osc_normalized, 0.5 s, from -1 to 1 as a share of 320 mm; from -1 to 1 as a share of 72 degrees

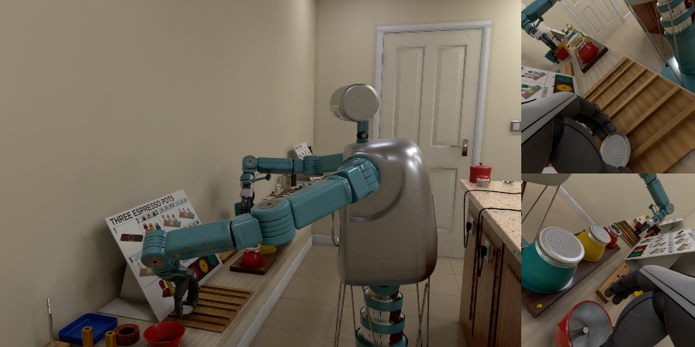R 564 -233 103, 0 0 -100, -13 99 0, 87, tips 15 -5 125, 24 98 126, 6 97 126. L 488 468 28, -1 -1 -100, -2 100 -1, 47, tips 15 -15 124, 24 -77 125, 6 -77 126. Base. Camera -18 1403 551, 30 -94 -16, -95 -31 0

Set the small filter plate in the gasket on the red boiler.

[0.000, 0.000, 0.000, 0.000, 0.000, 0.000, -0.82, 0.000, 0.000, 0.000, 0.000, 0.000, 0.000, 0.000, 0.000, 0.000, -0.037, -0.303, 0.104, -0.001, -0.007, 0.122, 0.09, 0.000, -0.003, 0.000, 0.000, 0.000, 0.000, 0.000, 0.000, 0.000, 0.000, 0.000, 0.000]
